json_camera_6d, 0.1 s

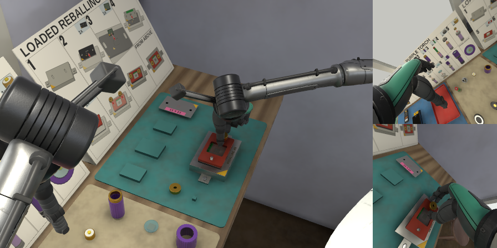R 83 23 913, -3 74 68, 25 -65 72, 30, tips 14 24 124, 25 69 125, 6 70 125, -10 41 59, -22 41 53. L -198 97 483, -3 73 68, 87 35 -34, 96, tips 15 12 123, 21 -106 124, 4 -106 125, -13 -107 122, -28 -104 102. Base. Camera 1508, 3 -73 -68
{"right": {"position": [0.083, 0.023, 0.913], "rotation": [-0.968, -0.190, 0.166, 0.251, -0.651, 0.717], "gripper": 0.030, "thumb": [0.014, 0.024, 0.124], "index": [0.025, 0.069, 0.125], "middle": [0.006, 0.070, 0.125], "ring": [-0.010, 0.041, 0.059], "little": [-0.022, 0.041, 0.053]}, "left": {"position": [-0.198, 0.097, 0.483], "rotation": [0.484, -0.586, 0.650, 0.875, 0.349, -0.337], "gripper": 0.096, "thumb": [0.015, 0.012, 0.123], "index": [0.021, -0.106, 0.124], "middle": [0.004, -0.106, 0.125], "ring": [-0.013, -0.107, 0.122], "little": [-0.028, -0.104, 0.102]}, "base": [0.000, 0.000, 0.000]}

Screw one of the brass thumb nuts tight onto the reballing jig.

{"right": {"position": [0.083, 0.023, 0.914], "rotation": [-0.974, 0.127, -0.189, -0.224, -0.671, 0.706], "gripper": 0.032, "thumb": [0.014, 0.023, 0.124], "index": [0.024, 0.070, 0.126], "middle": [0.006, 0.071, 0.125], "ring": [-0.010, 0.040, 0.063], "little": [-0.021, 0.039, 0.057]}, "left": {"position": [-0.198, 0.097, 0.483], "rotation": [0.484, -0.586, 0.650, 0.875, 0.349, -0.336], "gripper": 0.096, "thumb": [0.015, 0.012, 0.123], "index": [0.021, -0.106, 0.124], "middle": [0.004, -0.106, 0.125], "ring": [-0.013, -0.107, 0.122], "little": [-0.028, -0.104, 0.102]}, "base": [0.000, 0.000, 0.000]}
